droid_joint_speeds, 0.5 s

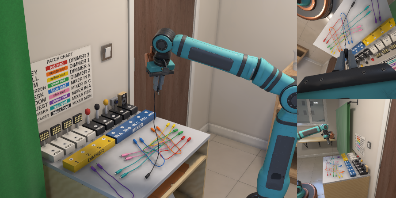R joints -43 -9 86 -9 95 51, 457 319 364, 21 -3 -98, 16 99 1, 12. Camera -710 1126 949, 76 -50 -41, -54 -84 2

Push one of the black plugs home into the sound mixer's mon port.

[-0.03, 0.09, -0.55, -0.08, 0.20, -0.51, 1.00]
